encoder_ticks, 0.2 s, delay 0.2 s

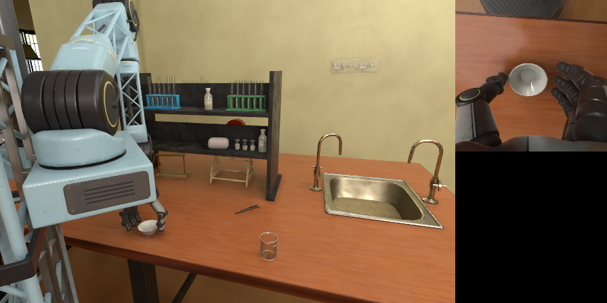R joints -71 56 -6 141 -17 -18 -52, 208 313 37, 0 0 -100, -71 70 0, 93, tips 0 -59 176, 30 57 178, 0 57 178, -30 57 178. Torso joints 632. Camera 82 -606 583, 44 85 -29, 89 -46 -2
1241,2686,1980,3652,1857,1845,1461,93,0,-59,176,30,57,178,0,57,178,-30,57,178,632

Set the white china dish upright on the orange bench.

1241,2685,1979,3653,1857,1844,1460,82,0,-54,176,30,50,178,0,50,178,-30,50,178,632
